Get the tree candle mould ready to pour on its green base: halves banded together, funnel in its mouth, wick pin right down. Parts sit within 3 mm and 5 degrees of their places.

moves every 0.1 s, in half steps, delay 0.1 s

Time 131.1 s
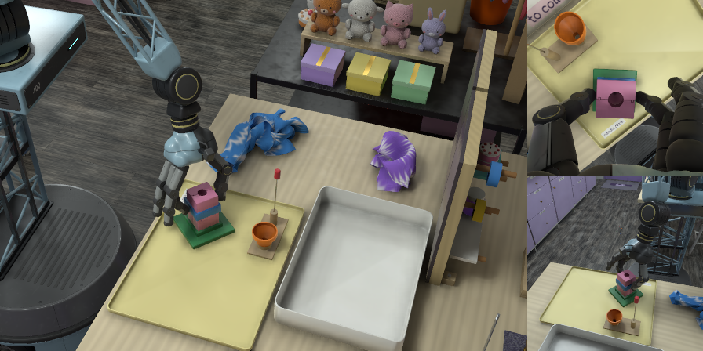C543 R470790538517593468413499450069t500453676i530599674m500545678r470601674e395630570

Ri500516489r500516489
R500496500t500499500i500514489m500501500r500513490
R500478500i500511491r500510492
R502458500500498498500i500508494r500506495
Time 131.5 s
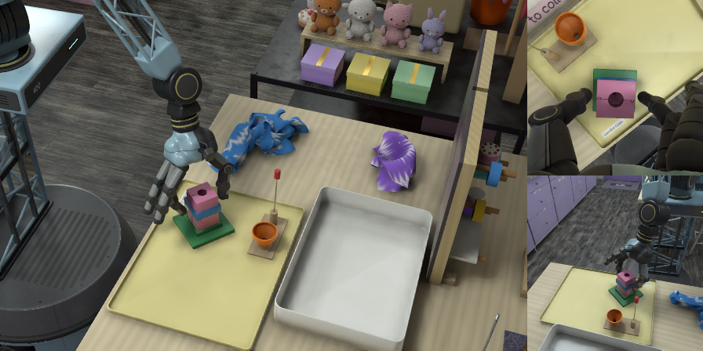C543 R470789538517593468413499450080t500447676i530619661m500551678r470620661e395630571

R508440495498492498500
R515438489498486498500
R527460482496476498500r500501499
R534488479494468496500
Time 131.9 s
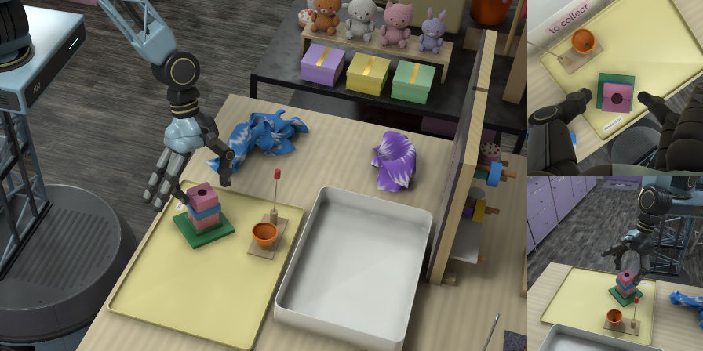C543 R472778537520593468417499444080t500447676i530625657m500551678r470624657e388625572

R536506479494464495500
R534506479495464492500
R528506480495464492500
R529508482493464493500
